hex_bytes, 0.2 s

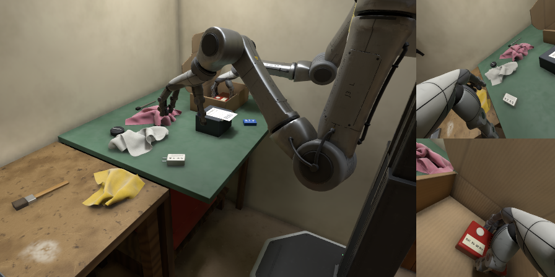R 86 522 1326, 0 100 0, -87 0 49, 67, tips 12 8 134, 25 91 135, 6 92 135, -11 92 131. L -54 337 717, 0 100 0, 87 0 -49, 104, tips 9 10 133, 25 -112 135, 6 -113 135, -11 -113 131. Base. Camera 1350, 1 50 87, 100 -3 0

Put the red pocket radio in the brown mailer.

8008027F6800800800B3980080C7FF800800800800800800800800800800800800800800800000800800800800800800800800800800800800800800800
